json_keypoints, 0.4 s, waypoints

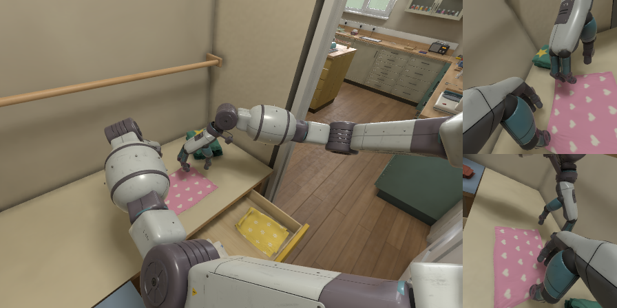R 748 -82 887, -3 -5 -100, 65 76 -6, 57, tips 21 20 153, 30 97 154, 6 97 154. L 845 67 890, -4 6 -100, -57 82 7, 56, tips 21 -20 153, 30 -96 154, 6 -96 154. Base. Camera 226 414 1526, 46 -64 -61, -75 -65 12
{"right": {"points": [751.9, -76.2, 1006.4, 722.9, -111.0, 888.9, 772.8, -53.1, 884.3], "thumb": [21.1, 19.8, 153.1], "index": [29.9, 96.7, 154.3], "middle": [6.0, 96.7, 154.1]}, "left": {"points": [849.1, 60.0, 1009.6, 822.9, 97.9, 892.5, 866.3, 35.7, 887.3], "thumb": [21.5, -19.9, 152.8], "index": [30.2, -96.1, 154.4], "middle": [6.1, -96.4, 154.3]}, "base": [0.0, 0.0, 0.000]}

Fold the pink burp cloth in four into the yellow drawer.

{"right": {"points": [697.2, -28.9, 1000.0, 687.7, -67.9, 880.6, 705.7, 6.3, 879.4], "thumb": [21.1, 19.5, 153.3], "index": [30.1, 97.2, 154.3], "middle": [5.9, 97.5, 154.1]}, "left": {"points": [820.9, 23.3, 1003.9, 814.4, 62.5, 884.5, 825.2, -12.6, 883.4], "thumb": [21.3, -20.0, 152.8], "index": [30.2, -95.9, 154.3], "middle": [6.1, -95.6, 154.2]}, "base": [0.0, 0.1, 0.000]}
